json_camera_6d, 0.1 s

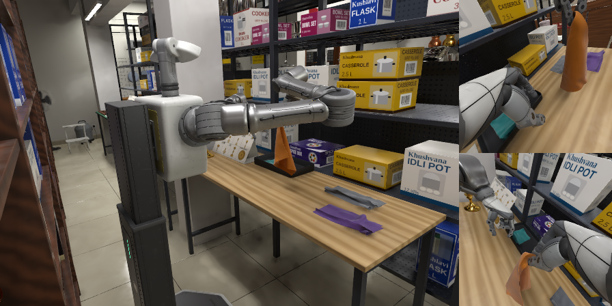R 260 -164 1370, -21 90 38, 40 -28 87, 0, tips 17 41 135, 19 54 135, 7 48 68, -11 47 60. L 166 -90 1555, 6 100 -5, -100 6 4, 28, tips 14 -20 134, 17 -81 136, 7 -48 80, -11 -43 71. Base. Camera 597, -6 -96 -28
{"right": {"position": [0.260, -0.164, 1.370], "rotation": [-0.891, -0.339, 0.302, 0.401, -0.275, 0.874], "gripper": 0.000, "thumb": [0.017, 0.041, 0.135], "index": [0.019, 0.054, 0.135], "middle": [0.007, 0.048, 0.068], "ring": [-0.011, 0.047, 0.060]}, "left": {"position": [0.166, -0.090, 1.555], "rotation": [-0.040, -0.048, -0.998, -0.998, 0.059, 0.037], "gripper": 0.028, "thumb": [0.014, -0.020, 0.134], "index": [0.017, -0.081, 0.136], "middle": [0.007, -0.048, 0.080], "ring": [-0.011, -0.043, 0.071]}, "base": [0.000, 0.000, 0.000]}

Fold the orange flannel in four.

{"right": {"position": [0.257, -0.169, 1.375], "rotation": [-0.871, -0.346, 0.349, 0.449, -0.271, 0.852], "gripper": 0.000, "thumb": [0.020, 0.068, 0.124], "index": [0.023, 0.029, 0.123], "middle": [0.007, 0.048, 0.067], "ring": [-0.011, 0.047, 0.060]}, "left": {"position": [0.169, -0.069, 1.561], "rotation": [0.055, -0.142, -0.988, -0.993, 0.093, -0.069], "gripper": 0.028, "thumb": [0.014, -0.021, 0.134], "index": [0.017, -0.080, 0.136], "middle": [0.007, -0.047, 0.080], "ring": [-0.011, -0.043, 0.072]}, "base": [0.000, 0.000, 0.000]}
